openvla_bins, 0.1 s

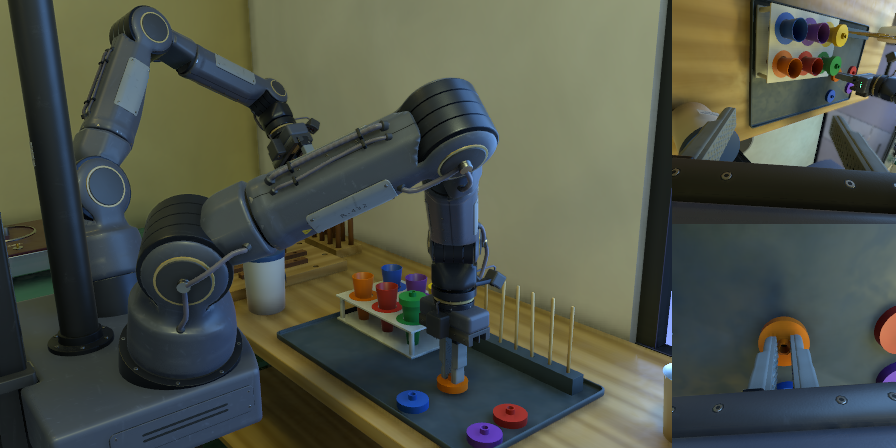R 189 241 1111, 3 96 28, 58 21 -79, 12. L -59 -81 1436, 41 86 -29, 42 -46 -78, 91. Base. Camera 1380, -4 -96 -28

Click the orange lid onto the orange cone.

128 113 123 128 128 128 1 128 128 128 128 128 128 211 128 128 128
